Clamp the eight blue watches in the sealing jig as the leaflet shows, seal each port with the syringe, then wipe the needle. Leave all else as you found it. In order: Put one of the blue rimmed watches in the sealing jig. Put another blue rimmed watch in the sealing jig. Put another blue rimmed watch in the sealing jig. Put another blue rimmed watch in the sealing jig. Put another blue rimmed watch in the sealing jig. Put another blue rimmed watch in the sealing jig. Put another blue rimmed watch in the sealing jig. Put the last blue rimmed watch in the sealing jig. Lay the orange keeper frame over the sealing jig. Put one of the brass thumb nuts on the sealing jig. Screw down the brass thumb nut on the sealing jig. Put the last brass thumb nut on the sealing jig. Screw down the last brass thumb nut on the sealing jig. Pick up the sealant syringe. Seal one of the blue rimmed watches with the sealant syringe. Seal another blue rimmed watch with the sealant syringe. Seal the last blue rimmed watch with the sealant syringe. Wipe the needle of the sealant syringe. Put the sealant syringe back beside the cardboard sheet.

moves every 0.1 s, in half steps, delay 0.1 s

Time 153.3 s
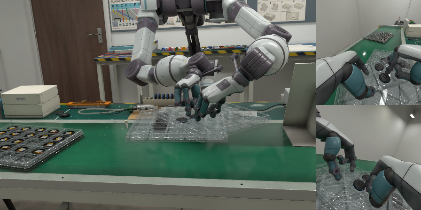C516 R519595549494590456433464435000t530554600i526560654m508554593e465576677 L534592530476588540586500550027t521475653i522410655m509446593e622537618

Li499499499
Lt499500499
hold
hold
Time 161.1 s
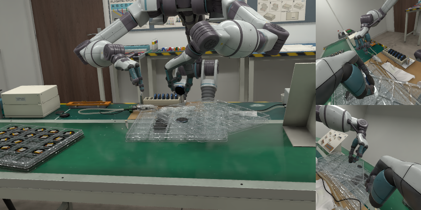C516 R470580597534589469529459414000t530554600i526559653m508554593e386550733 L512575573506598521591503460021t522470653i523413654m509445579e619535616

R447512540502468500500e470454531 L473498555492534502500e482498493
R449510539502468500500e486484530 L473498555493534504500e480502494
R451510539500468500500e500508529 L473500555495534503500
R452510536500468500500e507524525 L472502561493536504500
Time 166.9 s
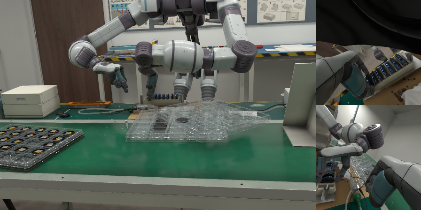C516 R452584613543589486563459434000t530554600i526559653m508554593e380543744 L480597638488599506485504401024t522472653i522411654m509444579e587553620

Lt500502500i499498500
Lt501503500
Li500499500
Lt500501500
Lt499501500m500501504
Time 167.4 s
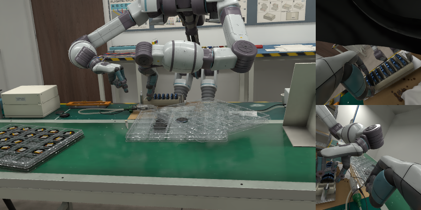C516 R452584613543589486563459434000t530554600i526559653m508554593e380543744 L480597638488599506485504401028t523475653i522409654m509444579e587554620

Lm500500507
Lt499501500i499499500m500500507
L500496500i500499500m500500508
L500488500m500501506
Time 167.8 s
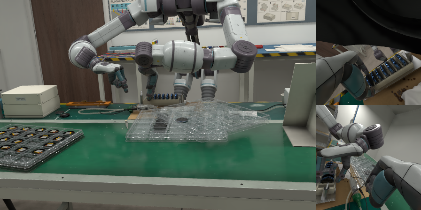C516 R452584613543589486563459434000t530554600i526559653m508554593e380543744 L480597638488599506485504401029t522475653i522409654m509445586e587554620

L502470498m500501505
L503450495500498500500i500499500m500500503
L507440476501486496500
L516444450504472491500
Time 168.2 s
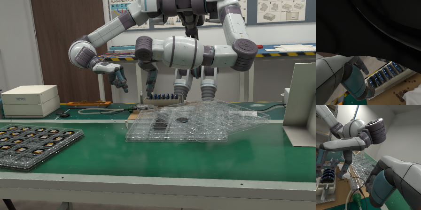C516 R452584613543589485563459434000t530554600i526559653m508554593e380543744 L481590637488599505486504401029t521476653i522408654m509445592e587552619

R502500498500502500500 L528454417506454489500t500499500i500501500
R507498492500504500500 L537466394507442484500t500495500i500504500m500500499
R518496478502516500500 L540474386507438484500t500501500i500499500m500500501e555470489
R534492458502532500500 L536478390507440484500t500497500i500502500m500501500e549468490
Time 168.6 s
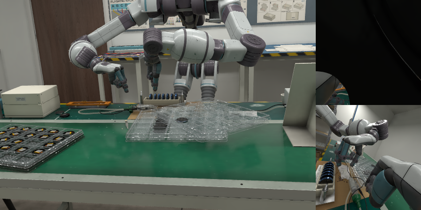C516 R452583612542589485561459432000t530554600i526559653m508554593e380543744 L487581619496600507521507402026t522473653i522409654m509445592e594546616

R544488446502542498500 L533480401505446485500t500502500i500499500m500500501
R546486448500542498500 L527486421504456489500i500501500
R543486452500540498500 L522490438502466491500
R542486455498538498500e529546474 L520490447500470492500
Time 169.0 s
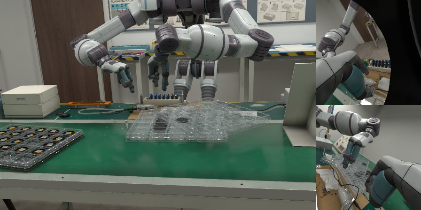C516 R461582601538589476540461417000t530554600i526559653m508554593e380542739 L494577601503599511555508417027t521475653i522409654m509445593e602541614

R541486453498536498500e554586475 L517488445500470492500i500499500
R544488446500540498500e581614467 L520490439502466491500t500499500i500501500
R548486437500548498500e600620453 L524492430505462493500t500501500i500499500
R551486432500554500500e601598434 L527492423507460492500t500499500i500501500
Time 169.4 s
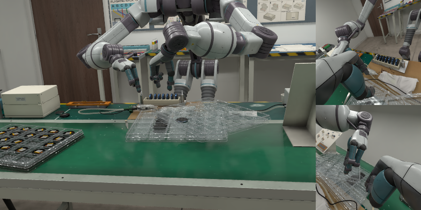C516 R469579591532589467516461410000t530554600i526559653m508554593e389556732 L497575589506599514573505432027t521475653i522409654m509445593e606538614

R561490422502558500500e595566407 L533500412509452492500t500494500i500505500m500500498
R574494405502562500500e596532372 L537506394513442493500t501490499i501510499m500501496
R586502392500564500500e599504347 L544516378516436497500t501489498i501510498
R593512387500562500500e598474333 L549520373518432498500t500505501i500496501m499500502
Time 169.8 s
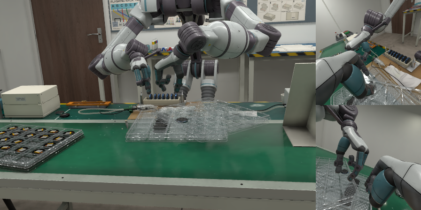C516 R482577573518589459478463410000t530554600i526559653m508554593e409570713 L504575569505597525593504463017t522468652i523416654m509446590e609535613

R593518389500558500500e600450330 L549522373518432498500i499492501
R589518390502556500500e608428331 L550522375516432499500
R578524404502550500500e608424351 L546522378516432499500m500500501
R560532424500540502500e605450395 L549524380516434499500
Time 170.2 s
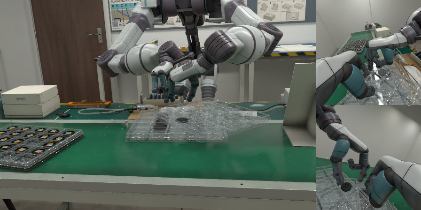C516 R500582550502590456444464425000t530554600i526559653m508554593e429561680 L514579544491592538599504512026t522474654i522410654m508446593e611534613

R539536451500526502500e582484444 L540528396514442499500
R518530478 L529534423508456498500
R503520495 L515538456504472497500
R496510501500502500500 L506532480
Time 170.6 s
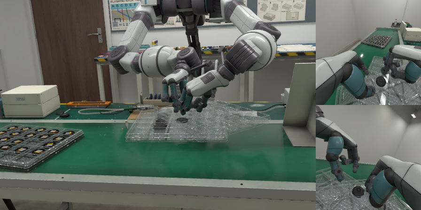C516 R507588541495590456434464434000t530554600i526559653m508554593e445555666 L521585524477588542588500547027t522475654i522410654m508446593e608533612

R500502500 L499522496
hold
hold
hold
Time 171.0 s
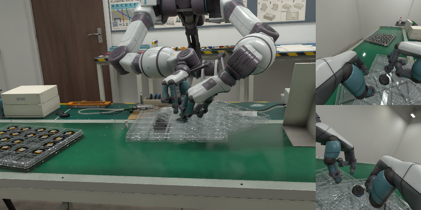C516 R507589541495590456433464435000t530554600i526559653m508554593e446556666 L521589523477588541587500550027t522475654i522410654m508446593e606534612

L500500500
R500506498 L500504498
R499514494 L500510498
R498520492 L500514498
R499520494 L500516498
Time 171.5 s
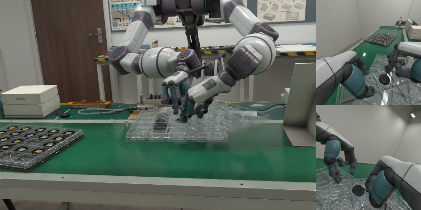C516 R506590541495590456433464435000t530554600i526559653m508554593e447556666 L521590523477588540587500550027t522475654i522410654m508446593e606534612

R501516496 L500514498
R504510497 L500512500
R506506499 L500512500
R507504496 L500514500i499499501
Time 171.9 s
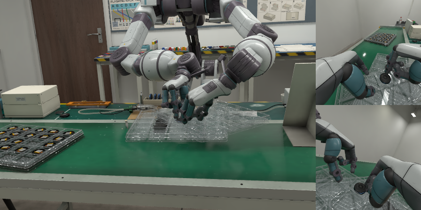C516 R507593540495590456433464435000t530554600i526559653m508554593e448558666 L521592522476588540587501550026t522475654i523410654m508446593e605535612

R507502496
hold
R500502498 Li498497501
R493502497i499502501 Li498497500
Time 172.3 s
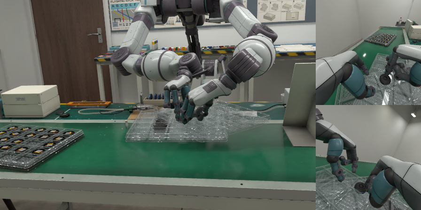C516 R508593540495590456433464435000t530554600i526559653m508554593e449558666 L521592522476588540587502550026t522475654i523411655m508446593e605535612

R491504498e492494500
R493506497i500501500 Li498496500
R498506498
hold
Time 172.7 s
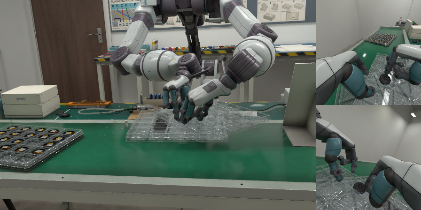C516 R507594540495590456433464435000t530554600i526560654m508554593e448557666 L521592522476588540587502550026t522475654i522411654m508446593e605535612

R500504502
R498504502 Li498495501
R498502502i499502501
R500496500
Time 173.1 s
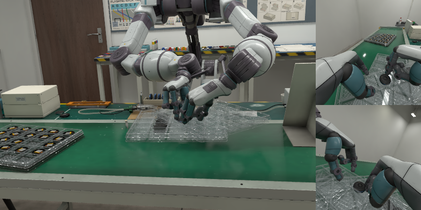C516 R507594541495590456433464435000t530554600i526560654m508554593e448558666 L521592522475588540587502550026t522475654i522411655m508446593e605535612

R502492498 L500514500
R499486496i500499500
R500488498i500499500 Li498495500
R500494498
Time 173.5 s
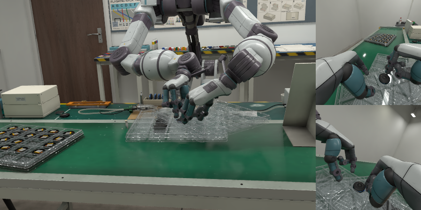C516 R507592541495590456433464435000t530554600i526560654m508554593e447557666 L521592522475588540587502550026t522475654i522410655m508446593e605535612

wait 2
Li497494501
hold
R499504496
R499504494
hold
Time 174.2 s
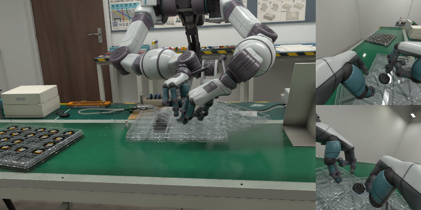C516 R507591541495590456433464435000t530554600i526560654m508554593e447557666 L521592523476588540587502550027t522475654i522410655m508446593e605535612

Li498494500
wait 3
R498508498 L498512500
R498512498
R498516498 L498510500
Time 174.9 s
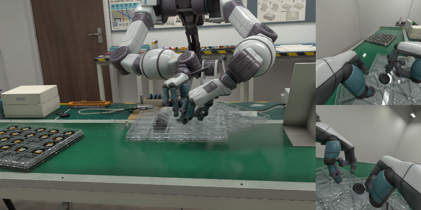C516 R507592541495590456433464435000t530554600i526560654m508554593e447557666 L521592522476588540587502550027t522475654i522409655m508446593e605535612

R497512496
R498510498 Li498496500
R498508498
R498508500
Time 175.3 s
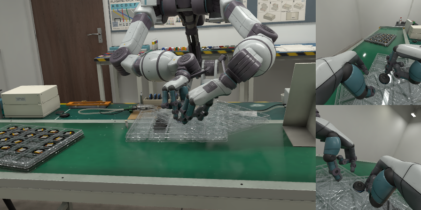C516 R506594541495590456433464435000t530554600i526560654m508554593e448558667 L521592522476588540587501550027t522475654i522409655m508446593e605535612

R498508500
hold
R500506498
hold
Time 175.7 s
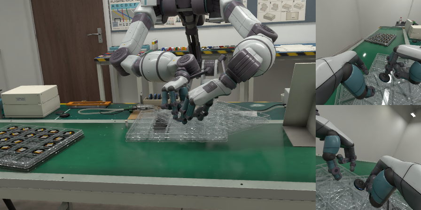C516 R506595541495590456433464435000t530554600i526560654m508554593e447558667 L521592523476588540587501550027t522475654i522409654m508446593e605535612

hold
Li498497501
R502504500500502500500
R506504499500508500500i500499500e512498491
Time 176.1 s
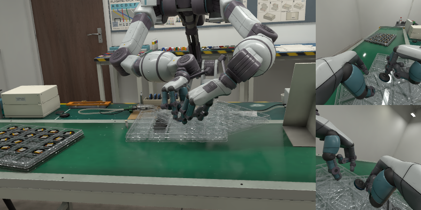C516 R506595541495590456433464435000t530554600i526560654m508554593e447558667 L521592523476589540587501550027t522475654i522409655m508446593e605535612

R512506500500514500500e528498486 Li498497500
R516506501500518502500
R518506500502520502500
R520506498502522500500 Li498497500
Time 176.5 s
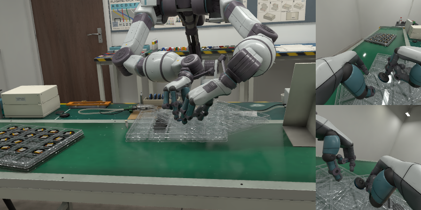C516 R507595541491589456428464441000t530555600i526560654m508554593e452558665 L521591522476589540587501550027t522475654i522409655m508446593e605535612

R517506494502522500500i500498499
R514506489500520502500e546484476
R513506485500514502500i501497499e536474474
R513504483500510500500e528474476 Li498498500
